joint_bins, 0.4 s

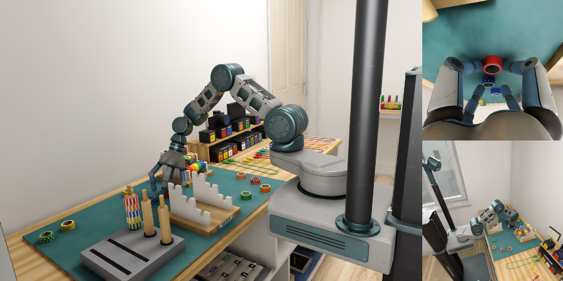R joints 25 -25 47 93 -33 32 -108, 645 99 823, 5 47 -88, -63 70 33, 60, tips 0 -40 157, 39 0 157, 0 39 157, -39 0 157. Torso joints 578. Base. Camera -181 799 1294, 61 -75 -26, -78 -62 -7

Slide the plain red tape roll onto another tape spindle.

128 128 128 128 128 128 128 82 128 129 127 125 128 127 128 125 127 132 128 127 128 128 128 128
